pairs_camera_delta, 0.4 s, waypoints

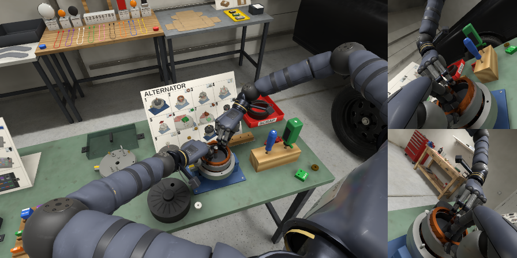R 117 56 858, -21 85 49, -66 25 -71, 3, tips 15 37 122, 23 55 126, 7 56 126, -10 43 56, -22 41 51. L 43 115 806, 30 44 85, -62 76 -18, 4, tips 12 -40 122, 22 -58 125, 5 -60 125, -10 -43 56, -22 -41 51. Base. Camera 804, -4 -70 -71

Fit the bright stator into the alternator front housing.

R: position x=+1 y=+8 z=+7 rotation rx=-0.7 ry=-0.5 rz=+0.3 grip=-3 thumb thumb_x=+9 thumb_y=+42 thumb_z=-28 index index_x=-5 index_y=-26 index_z=-14 middle middle_x=-3 middle_y=-26 middle_z=-18 ring ring_x=+0 ring_y=-1 ring_z=+0 little little_x=+1 little_y=-1 little_z=+1 | L: position x=+1 y=+8 z=+7 rotation rx=+0.9 ry=+0.5 rz=-0.2 grip=-4 thumb thumb_x=+8 thumb_y=-42 thumb_z=-29 index index_x=-3 index_y=+25 index_z=-13 middle middle_x=+0 middle_y=+22 middle_z=-14 ring ring_x=+0 ring_y=+0 ring_z=+0 little little_x=+1 little_y=+1 little_z=+1 | base forward=+0 left=+0 turn_left=+0.0
